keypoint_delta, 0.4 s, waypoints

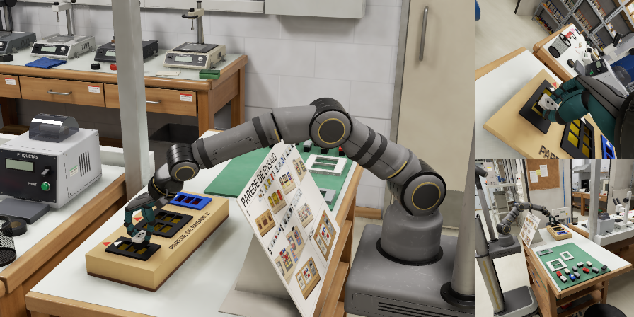R -221 694 1250, 0 100 -3, -91 1 41, 19, tips 13 24 104, 18 55 105, 3 56 105. Base. Camera 793, 0 38 93, 100 0 0

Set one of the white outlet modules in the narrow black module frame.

R499504501487499505514499494t501510498i500493498m500498499 B500500500
